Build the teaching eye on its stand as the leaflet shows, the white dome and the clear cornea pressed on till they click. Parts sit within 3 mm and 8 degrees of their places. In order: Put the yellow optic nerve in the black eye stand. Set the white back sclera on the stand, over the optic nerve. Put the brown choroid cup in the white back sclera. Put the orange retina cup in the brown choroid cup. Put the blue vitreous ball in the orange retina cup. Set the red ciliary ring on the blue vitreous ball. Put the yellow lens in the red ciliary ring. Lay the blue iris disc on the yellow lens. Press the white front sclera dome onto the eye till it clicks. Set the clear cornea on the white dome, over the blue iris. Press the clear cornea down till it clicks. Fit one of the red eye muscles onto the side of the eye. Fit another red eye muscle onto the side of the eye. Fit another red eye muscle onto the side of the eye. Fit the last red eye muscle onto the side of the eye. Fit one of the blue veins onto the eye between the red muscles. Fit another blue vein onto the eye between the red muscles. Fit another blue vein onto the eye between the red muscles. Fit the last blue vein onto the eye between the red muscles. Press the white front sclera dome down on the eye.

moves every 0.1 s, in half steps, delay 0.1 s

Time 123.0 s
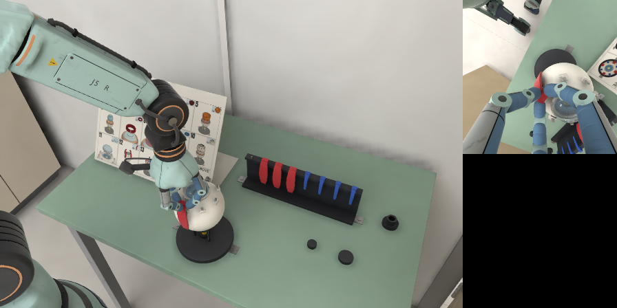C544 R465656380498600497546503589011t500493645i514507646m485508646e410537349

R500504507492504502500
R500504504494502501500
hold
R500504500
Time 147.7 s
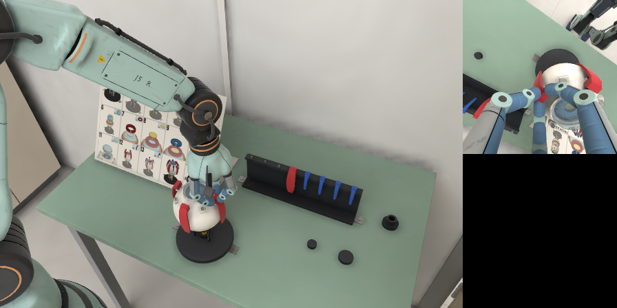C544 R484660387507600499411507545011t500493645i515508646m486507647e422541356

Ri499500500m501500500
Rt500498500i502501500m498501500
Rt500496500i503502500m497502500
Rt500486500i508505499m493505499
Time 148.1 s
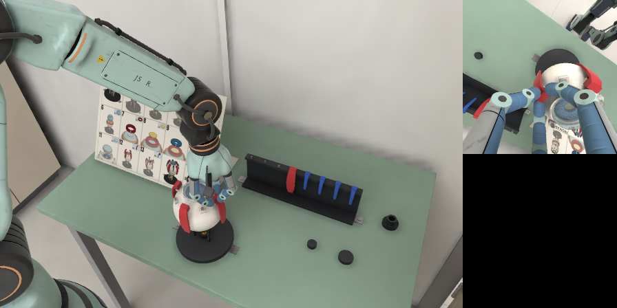C544 R484660387507600499411507545013t500492646i516508647m484508647e422541356

Rt500487501i507505500
Ri503503501m498502500
Ri498500501
R500492500
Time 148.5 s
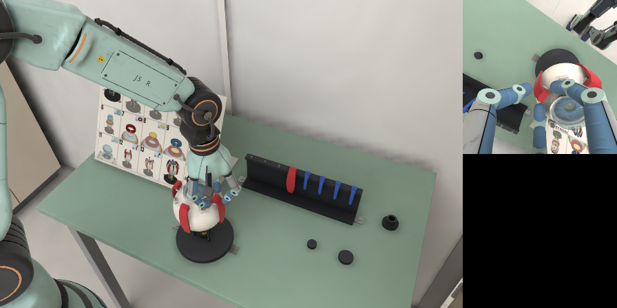C544 R484660387507600499411507545032t500479646i523513646m479512646e422541356

R500476500t500499500
R500464500501506498500t500499500
R500456500503514499500t500499500
R512460507504522500500
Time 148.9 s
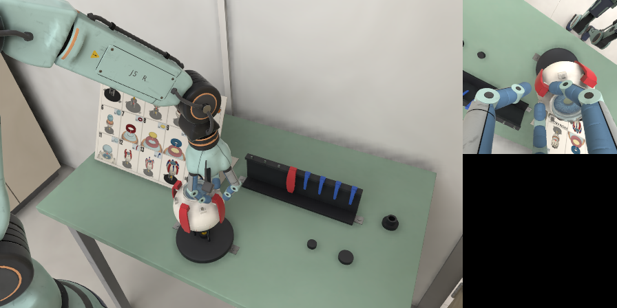C544 R484655387507600499412507546030t500477646i520512647m480512647e419540354

R528476523504528500500
R548496537506540502500
R565514551509558501500
R576530560511574502500
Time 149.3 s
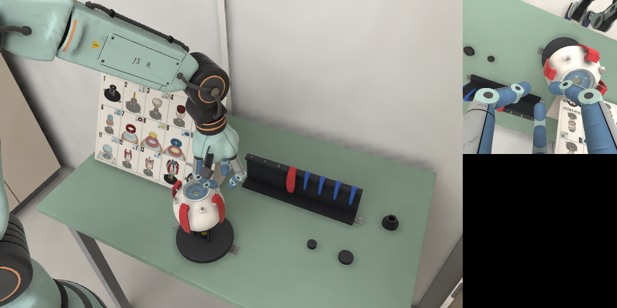C544 R490649392507600501424504565030t500477647i520512647m480512647e422541355

R578538564514584504500
R578542564515588502500
R581542563515590502500
R580544565516586505500
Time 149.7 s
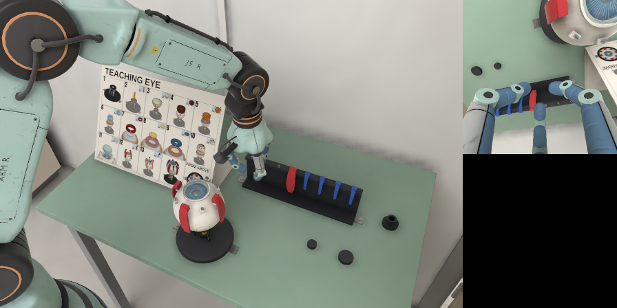C544 R507657406506600506476496597030t500477647i520512647m480512647e438550365

R580544565515578507500
R574540559511564505500
R563536549508546503500
R542530534504524500500
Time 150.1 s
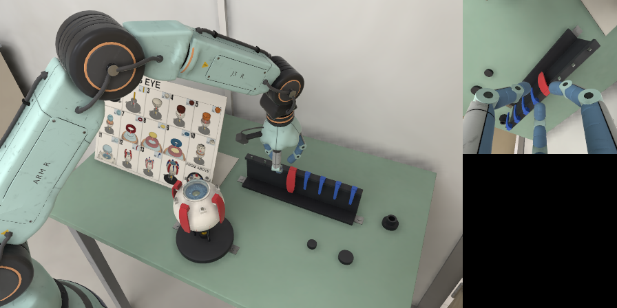C544 R524666420506599511534488593030t500477647i520512647m480512647e453565373

R523526519503510499500
R509518508
hold
hold
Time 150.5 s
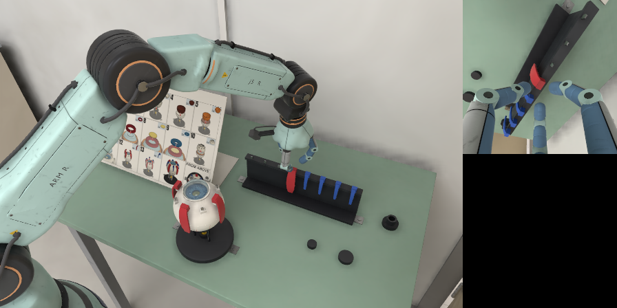C544 R530672425506599512545486588030t500477647i520512647m480512647e459573376

R500500500
hold
R500508500
R502518501500498500500
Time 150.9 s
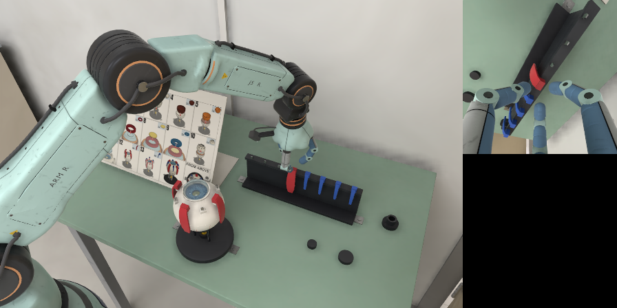C544 R530672425507599513545486588030t500477647i520512647m480512647e459573376

R502528501500496500500
R500532500
R500528500
R500520500
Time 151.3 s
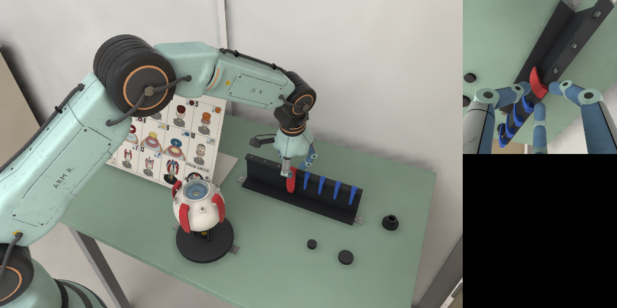C544 R530678425506599513543486589030t500477647i520512647m480512647e460575377

R500510500
hold
hold
Rt500505500i495497500m504497500
hold
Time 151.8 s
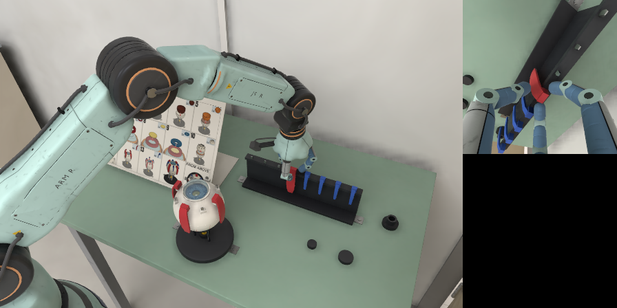C544 R530680425507599513543486589030t500477647i520512647m480511647e461577378

Rt500505500i495497500m505497500
Rt500505500i495497500m505498500
Rt500505500i499499500m501500500
Rt500505500i499500499
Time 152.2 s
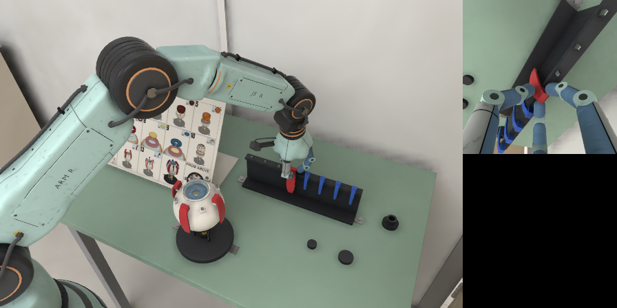C544 R530680425507599513543486589019t500484647i515509648m484509647e461577378

R500502500t500505500
Rt500505500
Rt500505500
Rt500502499i496498498m505498498
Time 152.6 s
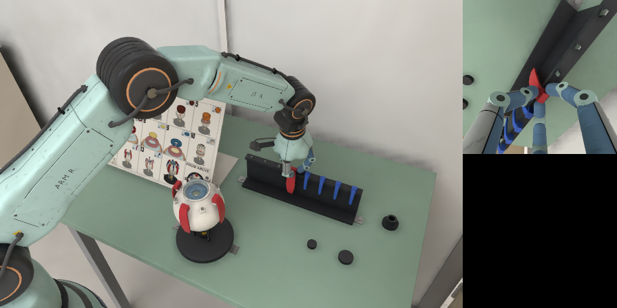C544 R530680425507599513543486589016t500489647i516509647m483509647e461577378

Rt500504497i491495496m509495496
Rt500507495i488493494m513493494
Rm512494494
Ri488495494
hold
Rm512496494
hold
R499496502496500502500
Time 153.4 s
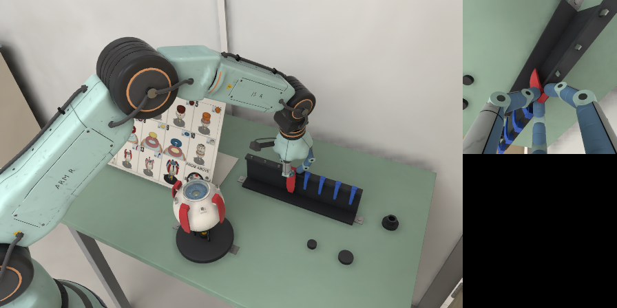C544 R530680425507599513543486589011t500492645i514507646m485507646e461577378

R501490503491500506500
R502480501486500508500t500504498
R502466501487500506500i487496494
R493460489490510505500m512497494
